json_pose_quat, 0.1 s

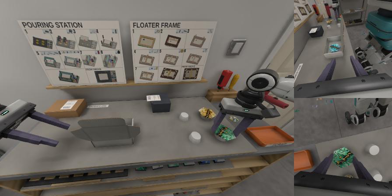R 363 -432 897, 0 0 -100, 46 89 0, 79. L 437 257 967, -10 -76 -64, -99 12 0, 60. Base. Head -12 35. Camera 156 -18 1290, 80 -16 -58, -20 -98 0
{"right": {"position": [0.363, -0.432, 0.897], "rotation": [0.000, -0.238, -0.971, 0.001], "gripper": 0.079}, "left": {"position": [0.437, 0.257, 0.967], "rotation": [0.317, 0.601, -0.679, 0.279], "gripper": 0.060}, "base": [0.000, 0.000, 0.000], "head": [-0.201, 0.619]}

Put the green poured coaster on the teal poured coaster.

{"right": {"position": [0.369, -0.415, 0.930], "rotation": [-0.001, -0.232, -0.973, 0.001], "gripper": 0.064}, "head": [-0.200, 0.619]}
